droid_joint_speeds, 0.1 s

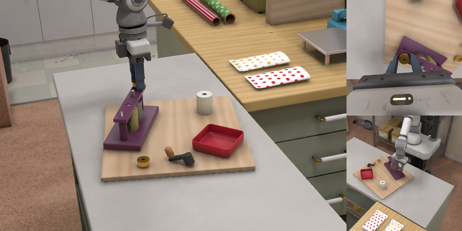R joints -17 27 89 0 63 -164, 603 170 110, 1 1 -100, 3 -100 -1, 34. Torso joints 416. Camera 299 -1129 708, 26 85 -47, 95 -31 -4

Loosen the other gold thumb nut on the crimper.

[-0.01, 0.01, 0.00, -0.03, 0.00, 1.84, 0.62, 0.000]
